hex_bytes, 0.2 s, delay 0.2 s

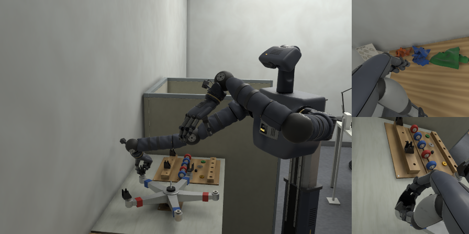R -194 795 1810, -16 98 15, 69 0 72, 25, tips 16 26 124, 25 66 125, 6 66 125, -10 43 55, -22 42 51. L 73 393 1205, 0 100 0, 90 0 43, 96, tips 15 12 123, 21 -106 124, 4 -106 125, -13 -107 122, -28 -104 102. Base. Camera 1672, 0 26 97, 100 0 0

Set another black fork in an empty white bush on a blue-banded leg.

800800800800800800E577FD7CD8207FF81880C80081980D800800800800800800800800800800800800000800800800800800800800800800800800800800800800800800800
